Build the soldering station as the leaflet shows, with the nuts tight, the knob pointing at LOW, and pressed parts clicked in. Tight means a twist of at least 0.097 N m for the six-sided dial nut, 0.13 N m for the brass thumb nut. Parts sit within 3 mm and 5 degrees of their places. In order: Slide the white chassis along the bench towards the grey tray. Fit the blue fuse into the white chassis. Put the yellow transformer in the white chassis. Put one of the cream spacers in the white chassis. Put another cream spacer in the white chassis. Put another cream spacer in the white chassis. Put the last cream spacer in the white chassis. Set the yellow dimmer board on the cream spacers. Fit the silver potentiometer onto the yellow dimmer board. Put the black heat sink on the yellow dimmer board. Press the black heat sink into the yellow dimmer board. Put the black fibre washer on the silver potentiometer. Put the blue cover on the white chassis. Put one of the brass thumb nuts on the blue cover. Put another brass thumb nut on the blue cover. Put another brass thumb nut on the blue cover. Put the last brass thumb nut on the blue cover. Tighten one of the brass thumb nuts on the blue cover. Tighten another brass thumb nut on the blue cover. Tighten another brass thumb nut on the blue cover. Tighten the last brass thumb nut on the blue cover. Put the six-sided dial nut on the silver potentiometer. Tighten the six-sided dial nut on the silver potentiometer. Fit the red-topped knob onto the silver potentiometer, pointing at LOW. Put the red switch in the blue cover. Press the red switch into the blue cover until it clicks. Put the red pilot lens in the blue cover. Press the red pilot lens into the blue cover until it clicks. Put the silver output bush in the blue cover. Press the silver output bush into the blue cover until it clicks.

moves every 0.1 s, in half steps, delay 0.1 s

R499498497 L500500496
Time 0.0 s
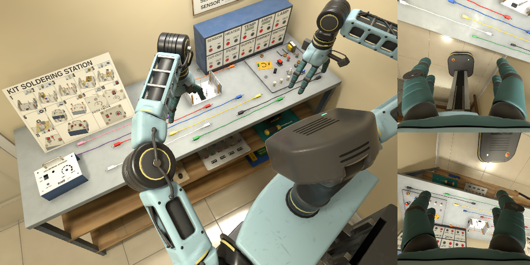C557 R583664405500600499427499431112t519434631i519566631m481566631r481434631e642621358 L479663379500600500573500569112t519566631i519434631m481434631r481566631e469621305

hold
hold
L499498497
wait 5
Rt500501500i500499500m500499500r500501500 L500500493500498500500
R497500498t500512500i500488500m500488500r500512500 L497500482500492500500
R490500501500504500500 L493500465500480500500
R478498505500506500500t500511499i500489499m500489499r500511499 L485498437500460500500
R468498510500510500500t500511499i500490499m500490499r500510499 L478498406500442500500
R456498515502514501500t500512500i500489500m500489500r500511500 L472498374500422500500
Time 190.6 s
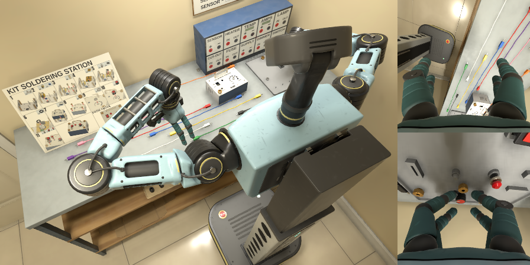C557 R619734505546583532442500581025t518479630i519521631m481521631r481479631e642662433 L469689375499600500428499569112t519566631i519434631m481434631r481566631e431641310

hold
Rt500504500i500496500m500496500r500504500
hold
Ri500496500m500496500r500504500
Rt500503500i500496500m500496500r500504500
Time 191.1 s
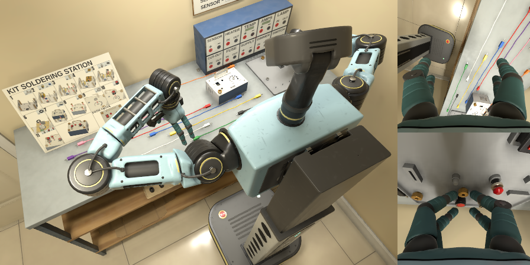C557 R619735505545583532441500581019t518482630i519518631m481518631r481482631e641662433 L469689375499600500428499569112t519566631i519434631m481434631r481566631e431641310

Rt500503500i500496500m500496500r500504500
Rt500503500i500496500m500496500r500504500
Rt500499500i500501500m500496500r500504500
Ri500501500m500496500r500504500
Rm500496500r500504500
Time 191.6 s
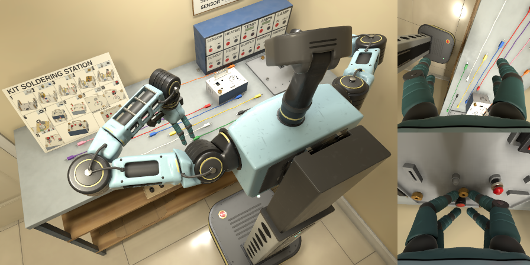C557 R619735505545583532441500581016t518484631i519516631m481513631r481487631e641662433 L469689375499600500428499569112t519566631i519434631m481434631r481566631e431641310

Rm500496500r500504500
Rt500499500m500496500r500504500
Rm500496500r500504500
Rm500496500r500504500
Rt500502500i500495499m500497499r500503499
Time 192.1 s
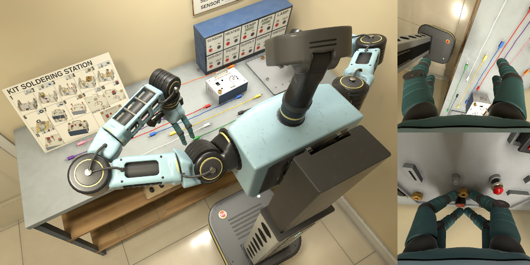C557 R619735505545583532441500581017t518482631i519516631m481507631r481493631e641662433 L469689375499600500428499569112t519566631i519434631m481434631r481566631e431641310

Rt500504500i500495500m500497500r500503500
Ri500495500
Rt500501500i500498499m500497499r500503499
Rt500503499i500493497m500492496r500508496
Rt500507497i500488494m500487493r500513493
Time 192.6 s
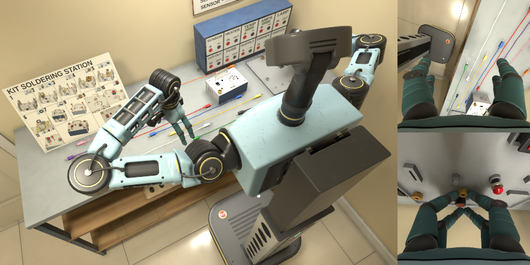C557 R619735505545583532441500581014t518484631i519514631m481507632r481493632e641662433 L469689375499600500428499569112t519566631i519434631m481434631r481566631e431641310

Ri500488495m500487493r500513493
Rt500509497i500488495m500486493r500514493
Rt500508497
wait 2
R501480498
R501458498
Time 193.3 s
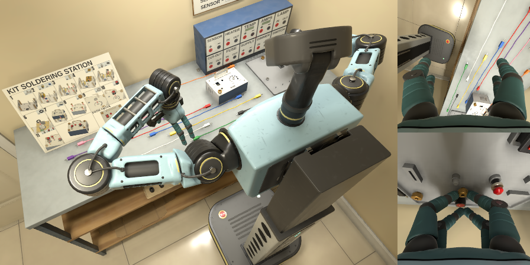C557 R619735505545583532441500581012t518485630i519513630m481506631r481495631e641662433 L469689375499600500428499569112t519566631i519434631m481434631r481566631e431641310

R499424497
R497398498
R487386494500498500500
R471390489500494500500
R451414481500488500500
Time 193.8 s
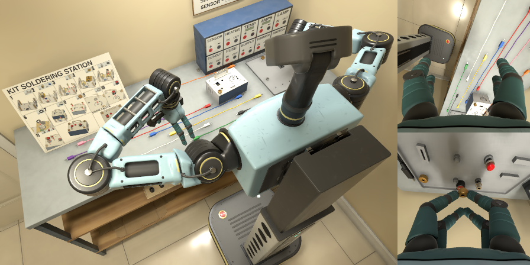C557 R618721505545583533441500581011t518485630i519513630m481506631r481495631e644659431 L469689375499600500428499569112t519566631i519434631m481434631r481566631e431641310

R427442473500482500500e489482510
R403468466500474500500e477488518
R384484459500470500500e469492523
R366494454500464500500e456496529
R351498448500462500500
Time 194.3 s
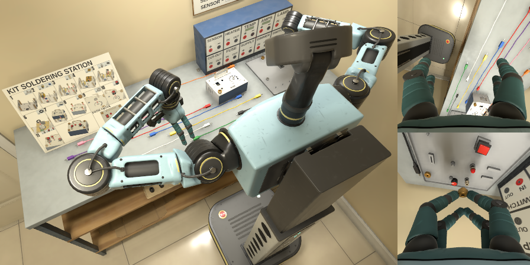C557 R603710500540583539431500572011t518485630i519513630m481506631r481495631e642656433 L469689375499600500428500569112t519566631i519434631m481434631r481566631e430641310

R337498444500458500500
R328500440500456500500
R322500438500454500500e408498542
R318500436499452502500
R315498437499450502500
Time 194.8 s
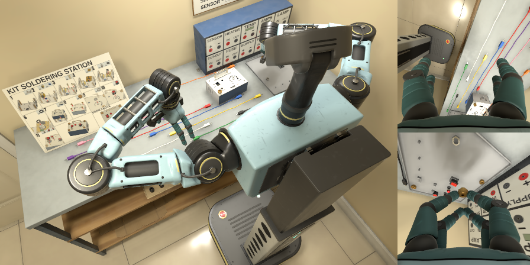C557 R571710490529583549413501550011t518485630i519513630m481506631r481495631e628656440 L469689375499600500428499569112t519566631i519434631m481434631r481566631e430641310

R316500435499450502500
R322500438499452502500
R328500440501454503500e374500509
R337498444501456503500
R347498447501458503500
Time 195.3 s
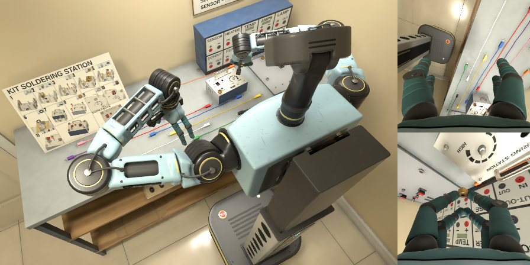C557 R535710478511583555402501519011t518485630i519513630m481506631r481495631e605656445 L469689375499600500428499569112t519566631i519434631m481434631r481566631e431641310

R363498452499462502500
R380500458499466502500
R401504466501472503500
R422512475501478503500
R447522483
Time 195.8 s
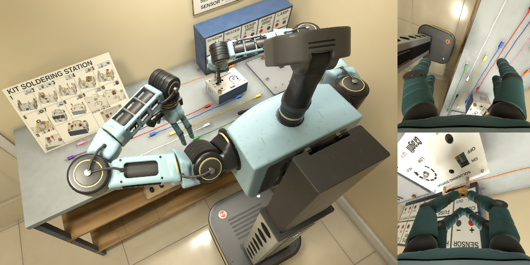C557 R507710469497583555400500495011t518485630i519513630m481506631r481495631e585657443 L469689375499600500428499569112t519566631i519434631m481434631r481566631e431641310

R469530490502492501500
R487524494
R497514498
R501504498499498502500
hold
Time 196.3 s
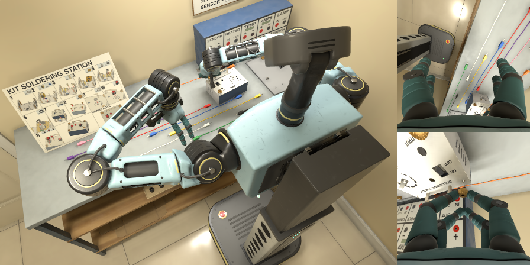C557 R500714467494583556401500488011t518485630i519513630m481506631r481495631e579660441 L469689375499600500428499569112t519566631i519434631m481434631r481566631e431641310

R503500499
hold
hold
R503504499
R503508499e494500499
R502512501503500499500e492500497
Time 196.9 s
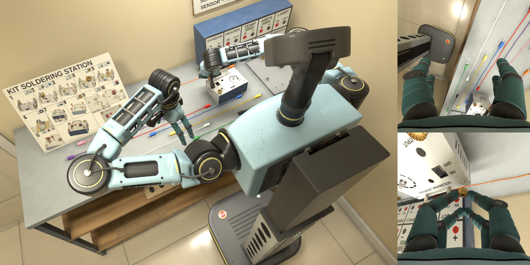C557 R500715467493583555401500488011t518485630i519513630m481506631r481495631e580660441 L469689375500600500428500569112t519566631i519434631m481434631r481566631e431641310

R502514501
R503514499
R503514499
R503512499
R503510499
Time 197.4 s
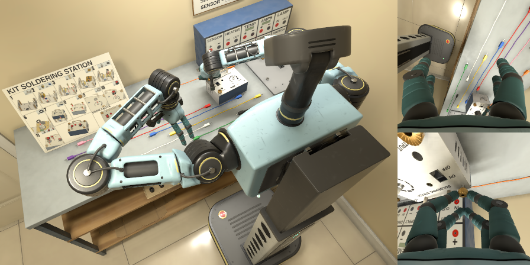C557 R500718467493582556401500488011t518485630i519513630m481506631r481495631e579660441 L469689375500600500428500569112t519566631i519434631m481434631r481566631e430641310

hold
R503498499
hold
hold
hold
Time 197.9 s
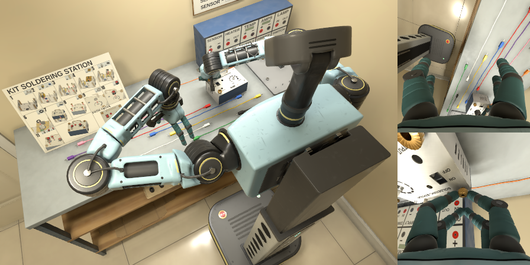C557 R500718467493583556401500488011t518485630i519513630m481506631r481495631e579661441 L469689375500600500428500569112t519566631i519434631m481434631r481566631e430641310

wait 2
Rt500506498i500492497m500490496r500510496
Rt500502499i500498499m500497499r500503499
Rt500499500i500501500m500501500r500499500
R502500501t500496500i500503500m500503500r500497500
Rt500494500i500505500m500506499r500494499
Rt500493500i500506500m500512499r500488499
Rt500498501i500503501r500489500
Rt500502500i500501500m500507500
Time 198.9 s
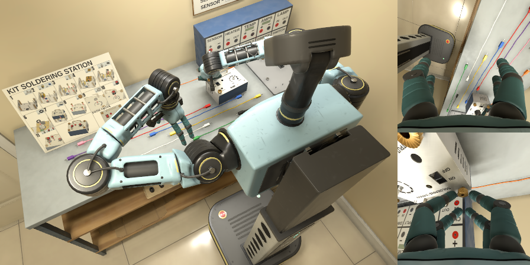C557 R500718467493582556401500488023t518479630i519518631m481512631r481488631e579661441 L469689375500600500428500569112t519566631i519434631m481434631r481566631e430641310

R504494498t500503500
R503480499t500502500
R506462499
R512448500i500501500
R524446503497498501500t500498500i500502500m500502500r500498500
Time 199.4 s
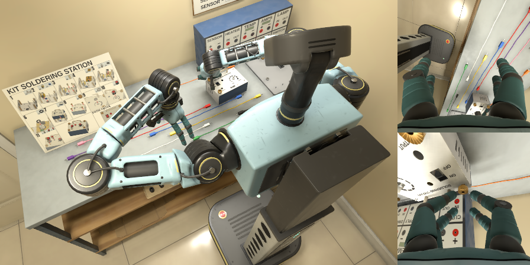C557 R500716467493582556401500488022t518481631i519519631m481519631r481481631e579660441 L469689375500600500428500569112t519566631i519434631m481434631r481566631e430641310

R547460508496496500500
R570476513491494499500r500499500
R595490517489494498500
R617496521488492497500e617490516
R638498525485490498500
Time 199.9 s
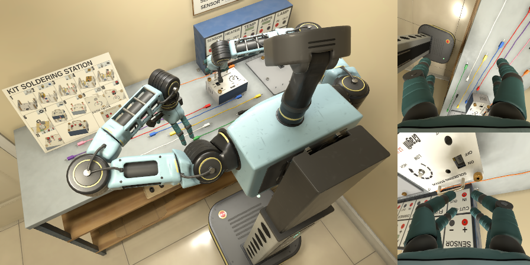C557 R509709469492584553401500485026t518479631i519521631m481520631r481479631e590657444 L469689375500600500428500569112t519566631i519434631m481434631r481566631e430641310

R655498528483488497500
R671498531480486495500
R683498531480486495500
R693498535478486493500
R700500535478486493500e657494430
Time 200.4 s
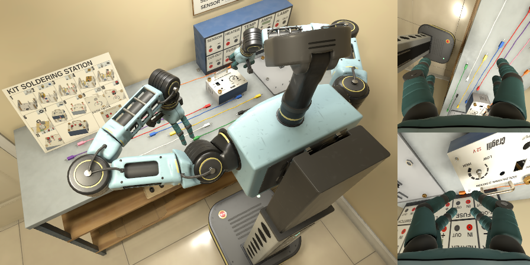C557 R539709474489590542403500477026t518479631i519521631m481521631r481479631e621656443 L469689375500600500428500569112t519566631i519434631m481434631r481566631e431641309

R703500537478484491500e641494418
R703498537478484491500e625494413
R701498536479484492500e601498414
R698500534479484492500e582498421
R689500533479486492500
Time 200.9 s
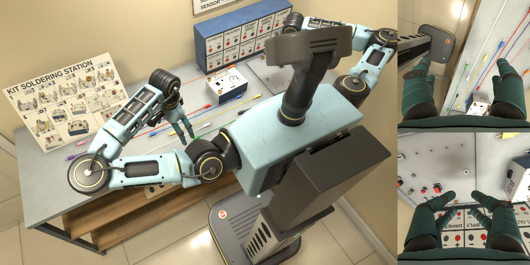C557 R578709482490596527406500466026t518479631i519521631m481521631r481479631e649655427 L469689375500600500428500569112t519566631i519434631m481434631r481566631e430641310

R680500532482486491500
R666500528482488491500
R652508524485488490500
R633534521486490492500
R612562518490492494500
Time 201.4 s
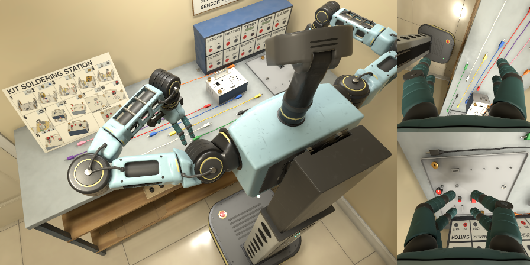C557 R612709488493599514410499457026t518479631i519521631m481521631r481479631e659655416 L469689375499600500428499569112t519566631i519434631m481434631r481566631e430641310

R588590514493494493500
R563604509494496494500
R539598505
R521580501499498497500
R508550498
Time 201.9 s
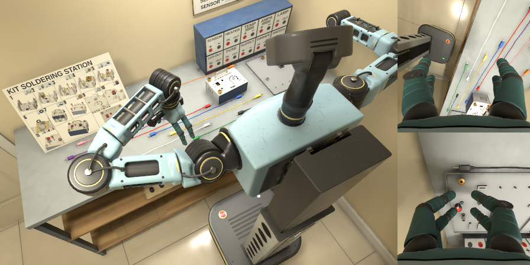C557 R629725491495600507412499453026t518479631i519521631m481521631r481479631e658657416 L469689375499600500428499569112t519566631i519434631m481434631r481566631e430641310

hold
hold
hold
hold
R500502500
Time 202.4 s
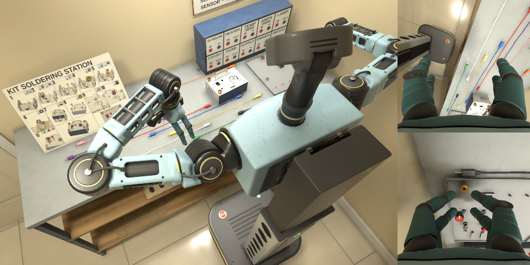C557 R630732491496600508412500453026t518479631i519521631m481521631r481479631e658658417 L469689375499600500428499569112t519566631i519434631m481434631r481566631e430641310

R498512499
R499522497
R498530496
R499532494
R498524496
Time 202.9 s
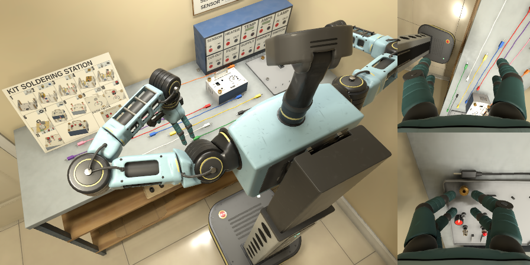C557 R630736491496600508412500453026t518479631i519521631m481521631r481479631e657658417 L469689375499600500428499569112t519566631i519434631m481434631r481566631e430641310

hold
hold
Rt500505500i500496500m500496500r500505500
hold
Ri500496500m500496500r500505500
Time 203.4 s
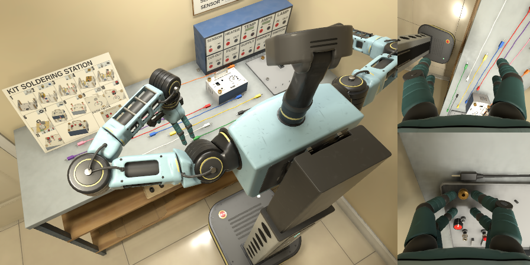C557 R630738491496600508412500453022t518481631i519519631m481519631r481481631e657659418 L469689375499600500428499569112t519566631i519434631m481434631r481566631e430641310

Rt500505500i500496500m500496500r500505500
Ri500496500m500496500r500505500
Rt500502500i500498500m500496500r500505500
Rt500499500i500501500m500496500r500505500
Rm500496500r500505500
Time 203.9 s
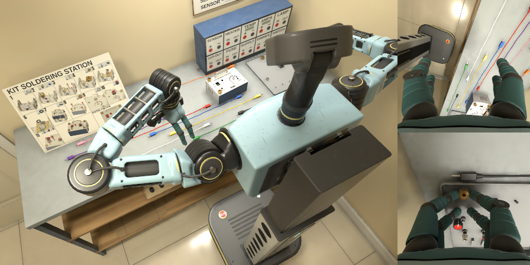C557 R630738491496600508412500453015t518485631i519516631m481513631r481488631e657659418 L469689375499600500428499569112t519566631i519434631m481434631r481566631e430641310

Rm500496500r500505500
Rm500496500r500505500
Rm500496500r500504500
Rm500496500
Rm500495500
Rt500504499i500494498m500496498r500506497
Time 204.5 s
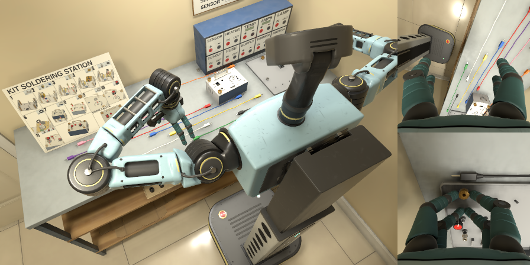C557 R630738491496600508412500453017t518484631i519517631m481508631r481494632e657659418 L469689375499600500428499569112t519566631i519434631m481434631r481566631e430641310

Rt500505500i500495500m500496500r500502499
Rt500501500i500499500m500498499
Rt500503498i500495498m500493497r500507497
Rt500506497i500490496m500489495r500512495
Rt500508497i500487495m500486493r500515493
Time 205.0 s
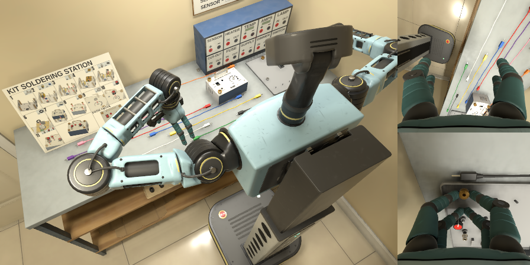C557 R630738491496600508412500453014t518485631i519516631m481507631r481494632e657659418 L469689375499600500428499569112t519566631i519434631m481434631r481566631e430641310

hold
Rr500514493
hold
Rt500504498i500492497m500490495r500510495
Rt500502499i500495498m500493497r500507497
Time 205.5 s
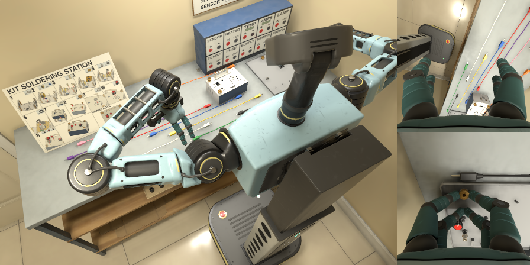C557 R630738491496600508412500453012t518487630i519515631m481506631r481495631e657659418 L469689375499600500428499569112t519566631i519434631m481434631r481566631e430641310

hold
R501496498
R501482498
R499464497
R489446495
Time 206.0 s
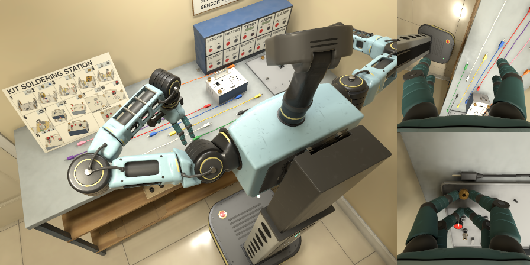C557 R630737491496600508412500453013t518486630i519515631m481507631r481495632e657659418 L469689375499600500428499569112t519566631i519434631m481434631r481566631e430641310

R476436492
R452444487
R426460480500502500500t500504499i500494498r500508496
R395472472i500493498m500491496r500509496
R370478464
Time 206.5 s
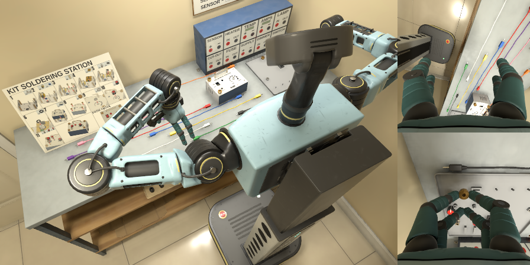C557 R622727489496600508412500453013t518486631i519515631m481507631r481495631e658657417 L469689375499600500428499569112t519566631i519434631m481434631r481566631e430641310

R347478459499502502500e467496541 Le500500500
R331478454499502502500t500505498i500492497m500490495r500511495
R320476452t500506498i500491497m500489495
R315476449500504500500t500507498i500490496m500488494r500513494
R312478447i500488495m500487493r500514493
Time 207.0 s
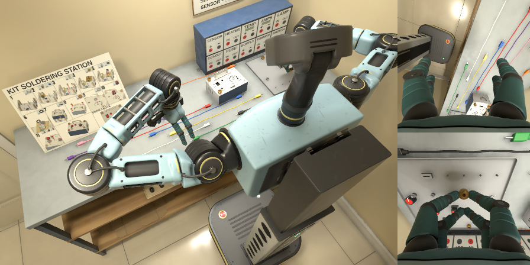C557 R591723481497600508411500455013t518486630i519515631m481506631r481495631e651657425 L469689375499600500428499569112t519566631i519434631m481434631r481566631e430641310

R314478448501504503500t500507497m500486493e395498574
R321478450r500514493e391494566
R335480454e383492559
R355482457499502502500
R377484463
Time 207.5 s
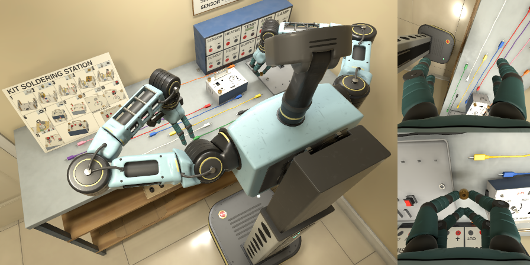C557 R555719471497600508410500456012t518487630i519515630m481506631r481495631e631657439 L469689375499600500428499569112t519566631i519434631m481434631r481566631e430641310

R406486472
R434490480
R461494487t500506498i500490496m500488495r500512494
Rt500503499i500494498m500492497r500508496
Rt500502500i500495499m500493498r500507497
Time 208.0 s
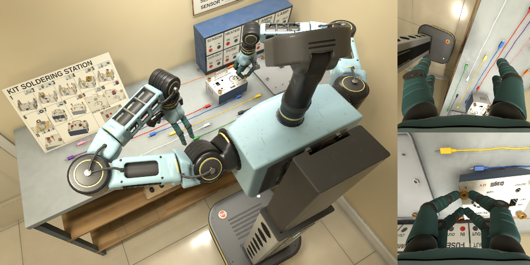C557 R539717467497600508410500457012t518486630i519515630m481506631r481495631e616656444 L469689375499600500428499569112t519566631i519434631m481434631r481566631e431641310

Rm500493497
hold
Rt500504499i500495498
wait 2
R503500499
R506500499
hold
